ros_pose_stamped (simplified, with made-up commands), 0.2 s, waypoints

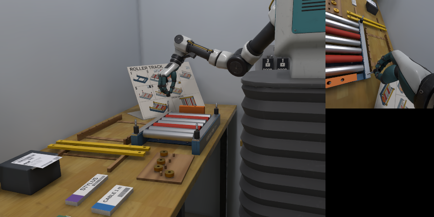R 543 -375 155, 0 -1 -100, 59 81 0, 10, tips 15 35 123, 24 59 125, 5 60 125, -10 43 56, -22 42 51. Base. Camera 64 884 380, 37 -90 -22, -93 -37 -4
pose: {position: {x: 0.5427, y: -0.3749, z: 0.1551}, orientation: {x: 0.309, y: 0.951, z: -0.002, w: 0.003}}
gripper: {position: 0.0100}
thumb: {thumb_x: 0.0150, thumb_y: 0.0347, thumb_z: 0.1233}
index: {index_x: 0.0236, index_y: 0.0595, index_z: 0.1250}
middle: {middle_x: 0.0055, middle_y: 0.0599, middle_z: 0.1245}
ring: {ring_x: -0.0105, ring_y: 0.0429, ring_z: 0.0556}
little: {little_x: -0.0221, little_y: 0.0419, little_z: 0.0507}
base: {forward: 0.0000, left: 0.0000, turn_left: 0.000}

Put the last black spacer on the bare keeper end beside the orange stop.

pose: {position: {x: 0.5438, y: -0.3782, z: 0.1536}, orientation: {x: 0.309, y: 0.951, z: -0.002, w: 0.003}}
gripper: {position: 0.0000}
thumb: {thumb_x: 0.0165, thumb_y: 0.0519, thumb_z: 0.1166}
index: {index_x: 0.0222, index_y: 0.0490, index_z: 0.1211}
middle: {middle_x: 0.0055, middle_y: 0.0521, middle_z: 0.1213}
ring: {ring_x: -0.0107, ring_y: 0.0432, ring_z: 0.0555}
little: {little_x: -0.0217, little_y: 0.0418, little_z: 0.0506}
